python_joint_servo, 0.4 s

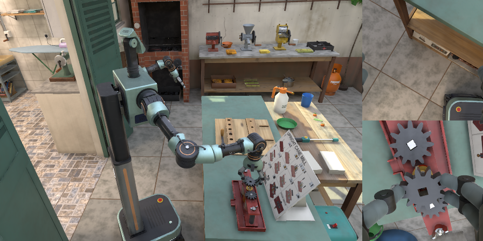R joints 4 72 82 71 -92 34, 418 -617 182, 0 -2 -100, 75 -66 1, 42, tips 0 -30 145, 12 27 146, -12 32 146. L joints 14 62 102 -120 83 -79, 542 487 253, 44 0 -90, 0 -100 0, 126, tips 0 75 145, 12 -74 147, -12 -74 147. Torso joints 823. Base. Camera -228 -1284 1100, 33 78 -53, 91 -42 -4
right.servo_j([0.074, 1.259, 1.435, 1.233, -1.602, 0.597])
right.gripper.move(0.042)
right.move_thumb(0.000, -0.030, 0.145)
right.move_index(0.012, 0.027, 0.146)
right.move_middle(-0.012, 0.032, 0.146)
left.servo_j([0.239, 1.081, 1.781, -2.089, 1.456, -1.383])
left.gripper.move(0.126)
left.move_thumb(0.000, 0.075, 0.145)
left.move_index(0.012, -0.074, 0.147)
left.move_middle(-0.012, -0.074, 0.147)
torso.move(0.823)
base.move(0.000, 0.000, 0.000)

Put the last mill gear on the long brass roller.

right.servo_j([0.069, 1.240, 1.428, 1.214, -1.592, 0.592])
right.gripper.move(0.028)
right.move_thumb(0.000, -0.009, 0.139)
right.move_index(0.012, 0.020, 0.145)
right.move_middle(-0.012, 0.009, 0.140)
left.servo_j([0.238, 1.083, 1.782, -2.087, 1.454, -1.383])
